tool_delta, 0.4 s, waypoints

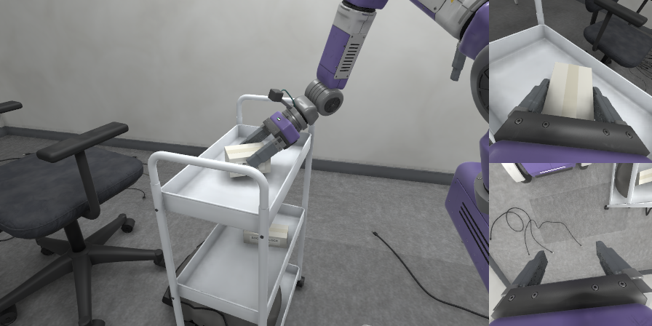R 558 157 734, 0 100 0, -96 0 28, 94. L 5 322 671, -80 57 -17, -21 0 98, 78. Camera 977, -1 46 89, 100 2 0

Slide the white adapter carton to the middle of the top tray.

R500500500 L492500506500500500498
